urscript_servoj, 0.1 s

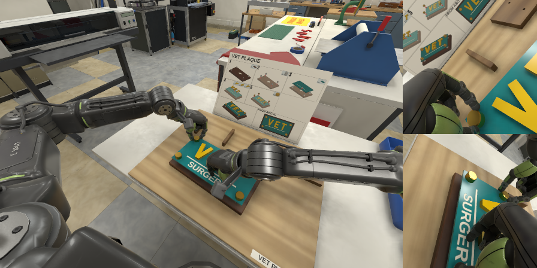R joints 92 16 -101 116 58 -53 51, 359 95 71, 1 0 -100, 49 87 0, 19, tips 15 23 124, 15 71 125, 6 44 75, -10 40 66, -21 39 60. L joints 75 63 -79 110 70 -55 22, 496 229 77, 0 1 -100, -87 49 0, 8, tips 8 -30 125, 23 -61 125, 7 -45 70, -10 -41 62, -22 -40 56. Torso joints 406. Base. Camera 94 33 528, 65 29 -70, 40 -92 0
servoj([1.6022, 0.2859, -1.7663, 2.0277, 1.0094, -0.9273, 0.8918]) # right
rq_move(204) # right
set_thumb([0.015, 0.023, 0.124]) # right
set_index([0.015, 0.071, 0.125]) # right
set_middle([0.006, 0.044, 0.075]) # right
set_ring([-0.010, 0.040, 0.066]) # right
set_little([-0.021, 0.039, 0.060]) # right
servoj([1.3083, 1.0940, -1.3813, 1.9252, 1.2146, -0.9651, 0.3785]) # left
rq_move(235) # left
set_thumb([0.008, -0.030, 0.125]) # left
set_index([0.023, -0.061, 0.125]) # left
set_middle([0.007, -0.045, 0.070]) # left
set_ring([-0.010, -0.041, 0.062]) # left
set_little([-0.022, -0.040, 0.056]) # left
set_torso([0.406])
set_base([0.000, 0.000, 0.0000])

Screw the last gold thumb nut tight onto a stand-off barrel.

servoj([1.5720, 0.2872, -1.7873, 2.0241, 0.9639, -0.9182, 0.9049]) # right
rq_move(207) # right
set_thumb([0.017, 0.025, 0.125]) # right
set_index([0.014, 0.073, 0.126]) # right
set_ring([-0.010, 0.040, 0.067]) # right
servoj([1.3077, 1.0931, -1.3816, 1.9199, 1.2176, -0.9629, 0.3729]) # left
rq_move(255) # left
set_thumb([0.008, -0.044, 0.123]) # left
set_index([0.024, -0.048, 0.122]) # left
set_middle([0.007, -0.045, 0.069]) # left
set_ring([-0.010, -0.041, 0.061]) # left
set_base([0.000, 0.000, -0.0005])
